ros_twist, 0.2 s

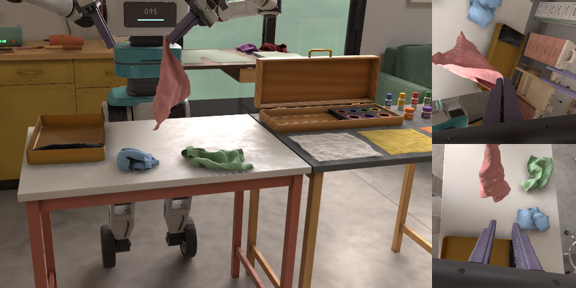R 467 -181 356, 6 41 -91, 99 -14 0, 30. L 454 23 366, -2 -71 -71, 42 -65 64, 2. Base. Camera 2111 -300 618, -90 27 -35, 27 96 3

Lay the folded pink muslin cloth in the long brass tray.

right_twist: {linear: {x: 0.000, y: 0.000, z: 0.000}, angular: {x: 0.00, y: 0.00, z: 0.00}}
right_gripper: {position: 0.030}
left_twist: {linear: {x: -0.001, y: -0.002, z: 0.000}, angular: {x: 0.00, y: -0.02, z: -0.01}}
left_gripper: {position: 0.004}
cmd_vel: {linear: {x: 0.000, y: 0.000}, angular: {z: 0.00}}
